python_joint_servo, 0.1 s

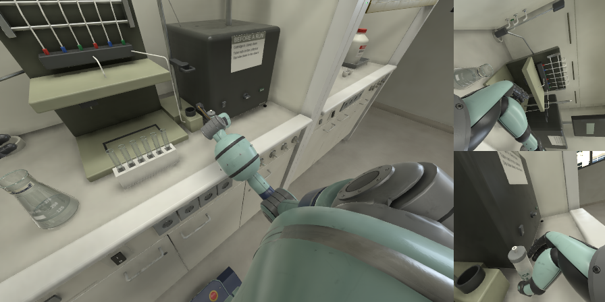R joints 22 18 -3 102 -24 -79 108, 647 -413 73, 78 -2 -62, -2 -100 1, 52, tips 15 14 124, 21 80 125, 4 80 125, -12 81 122. L joints 26 27 -3 141 56 -68 120, 472 98 350, 20 -97 17, -91 -11 40, 96, tips 15 12 123, 21 -106 124, 4 -106 125, -13 -107 122. Torso joints 450. Camera 113 -53 500, 56 -47 -68, -63 -77 1
right.servo_j([0.383, 0.308, -0.055, 1.773, -0.421, -1.372, 1.885])
right.gripper.move(0.052)
right.move_thumb(0.015, 0.014, 0.124)
right.move_index(0.021, 0.080, 0.125)
right.move_middle(0.004, 0.080, 0.125)
right.move_ring(-0.012, 0.081, 0.122)
left.servo_j([0.454, 0.473, -0.056, 2.460, 0.981, -1.184, 2.091])
left.gripper.move(0.096)
left.move_thumb(0.015, 0.012, 0.123)
left.move_index(0.021, -0.106, 0.124)
left.move_middle(0.004, -0.106, 0.125)
left.move_ring(-0.013, -0.107, 0.122)
torso.move(0.450)

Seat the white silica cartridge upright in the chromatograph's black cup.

right.servo_j([0.386, 0.307, -0.055, 1.767, -0.422, -1.369, 1.885])
right.gripper.move(0.047)
right.move_thumb(0.015, 0.017, 0.124)
right.move_index(0.021, 0.077, 0.125)
right.move_middle(0.004, 0.077, 0.125)
right.move_ring(-0.012, 0.078, 0.122)
